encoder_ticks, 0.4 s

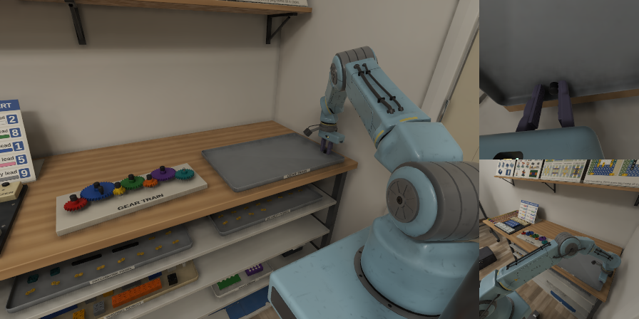R joints 25 65 -16 64 2 62 28, 614 -362 21, 1 0 -100, 100 2 1, 24. Torso joints 523. Camera -67 413 455, 79 -42 -45, -47 -88 1
2338,2783,1860,2777,2070,2758,2367,24,523

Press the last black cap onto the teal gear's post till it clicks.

2338,2786,1861,2773,2070,2759,2368,0,523
